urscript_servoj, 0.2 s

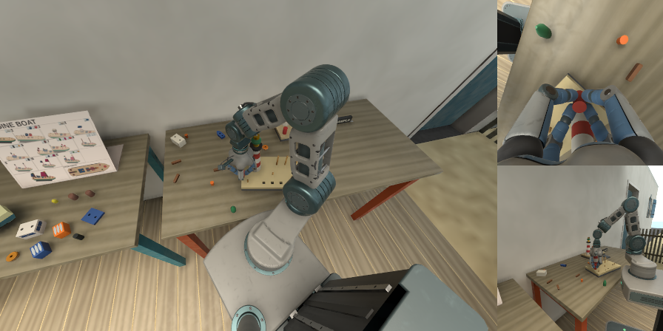R joints 76 -88 8 134 0 38 47, 374 -106 95, 1 0 -100, 81 -58 1, 19, tips 0 -19 157, 17 0 158, 0 19 157, -21 0 157. Torso joints 591. Base. Head -35 54. Camera -1 121 753, 48 -34 -81, -58 -82 0
servoj([1.3298, -1.5347, 0.1311, 2.3367, 0.0041, 0.6617, 0.8206])
rq_move(225)
set_thumb([0.000, -0.019, 0.157])
set_index([0.017, 0.000, 0.158])
set_middle([0.000, 0.019, 0.157])
set_ring([-0.021, 0.000, 0.157])
set_torso([0.591])
set_base([0.000, 0.000, 0.0000])
set_head([-0.6157, 0.9479])

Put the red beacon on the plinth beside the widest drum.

servoj([1.3701, -1.5469, 0.0921, 2.4019, 0.0019, 0.6450, 0.7937])
rq_move(249)
set_thumb([0.000, -0.011, 0.153])
set_index([0.001, 0.000, 0.150])
set_middle([0.000, 0.005, 0.150])
set_ring([-0.005, 0.000, 0.150])
set_base([0.000, 0.000, -0.0002])
